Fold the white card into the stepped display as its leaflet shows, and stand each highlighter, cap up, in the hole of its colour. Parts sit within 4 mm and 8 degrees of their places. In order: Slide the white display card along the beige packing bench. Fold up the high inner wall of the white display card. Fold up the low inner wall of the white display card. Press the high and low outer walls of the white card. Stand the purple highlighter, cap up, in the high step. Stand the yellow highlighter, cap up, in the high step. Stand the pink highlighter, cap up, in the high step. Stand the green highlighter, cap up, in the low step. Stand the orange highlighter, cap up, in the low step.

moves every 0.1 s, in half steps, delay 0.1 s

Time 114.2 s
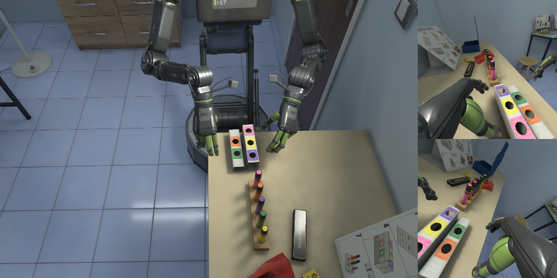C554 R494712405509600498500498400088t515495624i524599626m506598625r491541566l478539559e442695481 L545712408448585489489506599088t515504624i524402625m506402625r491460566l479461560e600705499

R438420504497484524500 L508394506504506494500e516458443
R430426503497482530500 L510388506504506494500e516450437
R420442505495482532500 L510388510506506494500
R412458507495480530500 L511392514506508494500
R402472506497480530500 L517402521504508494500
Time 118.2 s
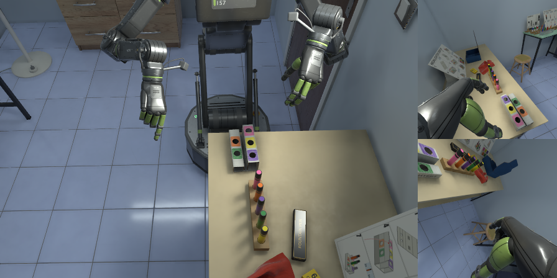C554 R448692405461591485535500406071t515488623i515605624m506544575r491541566l478539559e411678485 L555669419456590499498500600088t515505624i524402625m506402625r491460566l479461560e607684481

B499470542
B500464549
B500459556
B500454563
B500450568
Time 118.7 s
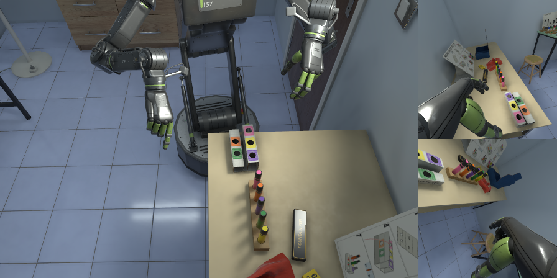C554 R454692394464591479550500414071t515488623i515605624m506544575r491541566l478539559e405678467 L558669426457590492481500598088t515505624i524402625m506402625r491460566l479461560e598684495

R497498503 B500447572
B501445577
B501443579
B501442580
B501442580
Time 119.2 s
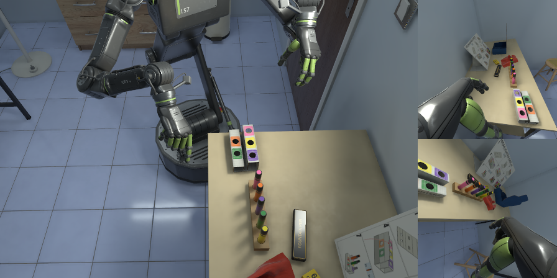C554 R471692377473591469575500433071t515488623i515605624m506544575r491541566l478539559e402678428 L559669439462590479451500587088t515505624i524402625m506402625r491460566l479461560e574684520

B501442579
B501444577
B501446575
B501448571
B500452566
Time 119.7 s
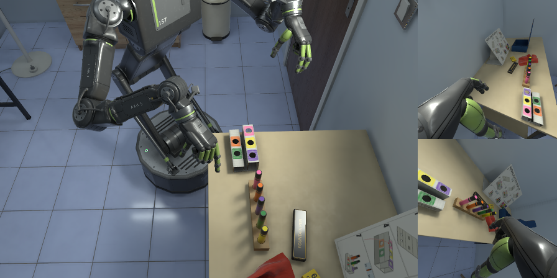C554 R489692367482591463590500456071t515488623i515605624m506544575r491541566l478539559e408678401 L558669451469590469430500571088t515505624i524402625m506402625r491460566l479461560e553684532

B500457559
B500462553
B500467546
B499473538
B499478529
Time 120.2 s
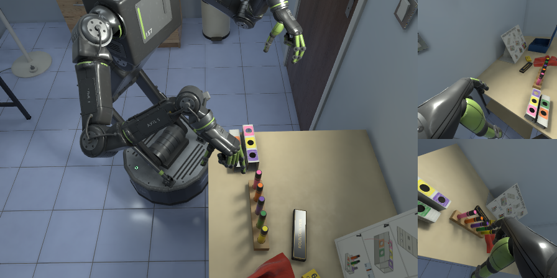C554 R505692363491591460597500477071t515488623i515605624m506544575r491541566l478539559e419678378 L554669459476590463416500554088t515505624i524402625m506402625r491460566l479461560e532684538

B499485520
B500492511
hold
hold
hold
